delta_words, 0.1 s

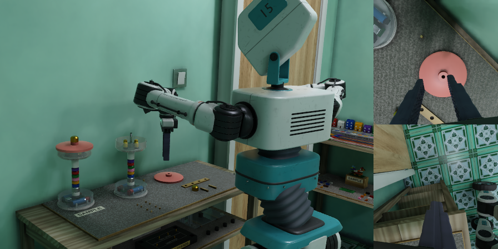R 357 515 1844, 0 100 0, 44 0 -90, 0. L -72 504 1685, 0 100 -1, -12 1 99, 44. Base. Camera 621, 1 21 98, 100 -3 0

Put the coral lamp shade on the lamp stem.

R right 0 tipaway 0 open 1 L right 12 down 31 away 16 tipaway 1 B500500500
